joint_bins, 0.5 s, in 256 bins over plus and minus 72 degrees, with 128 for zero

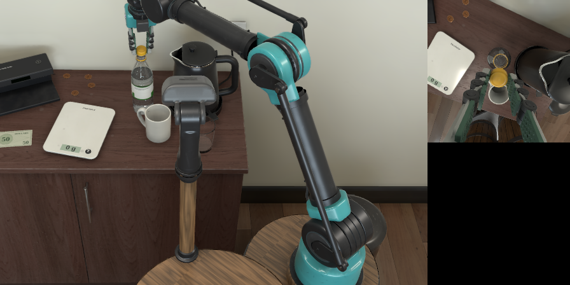R joints -84 35 97 -6 81 -149, 320 740 275, 11 15 -98, 80 -60 0, 30. Camera -731 -391 1516, 54 43 -73, 66 -75 4

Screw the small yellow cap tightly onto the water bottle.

129 132 130 128 128 127 0
